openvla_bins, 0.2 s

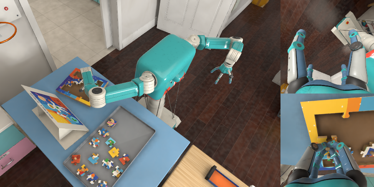R -370 -19 1485, -6 57 82, -27 -80 53, 7, tips 0 -7 123, 9 0 123, 0 13 123, -11 0 123. L 580 -120 1423, -5 57 82, -65 60 -46, 126, tips 0 73 123, 73 0 123, 0 -73 123, -73 0 123. Base. Camera 1277, 5 -57 -82

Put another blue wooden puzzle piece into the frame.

128 131 132 128 128 128 0 128 128 128 128 128 128 128 128 128 128 128 128 128 128 128 128 128 128 255 128 128 128 128 128 128 128 128 128 128 128 128 128 128 128
